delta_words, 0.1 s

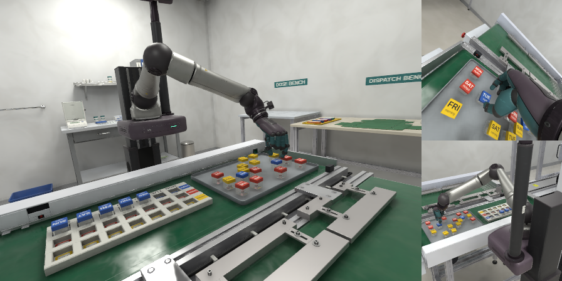R 225 223 746, 0 100 0, 62 0 -79, 20, tips 15 22 124, 15 72 125, 6 43 74, -10 40 66, -21 39 60. Base. Camera 286, -2 21 98, 100 8 0

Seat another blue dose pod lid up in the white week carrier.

R left 1 near 1 open 1t500500500i500499500m500500500r500500499l500500500 B500500500
